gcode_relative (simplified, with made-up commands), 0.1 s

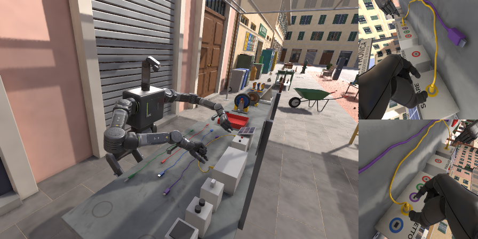R 574 -137 80, 87 -8 -49, -2 98 -20, 19, tips 15 23 125, 15 70 126, 7 44 75, -10 40 66, -21 39 60. L 582 344 86, 84 -1 -55, 2 100 0, 19, tips 15 -23 124, 15 -72 126, 7 -43 74, -10 -40 66, -21 -39 59. Base. Camera 855 -922 653, -47 80 -38, 85 53 5

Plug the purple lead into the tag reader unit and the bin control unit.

T1 G91 G1 X-4.8 Y-5.6 Z4.9 A1.2 B0.5 C-2.4 S18.5
T2 G91 G1 X-5.1 Y-0.9 Z2.4 A0.0 B0.3 C2.0 S19.4
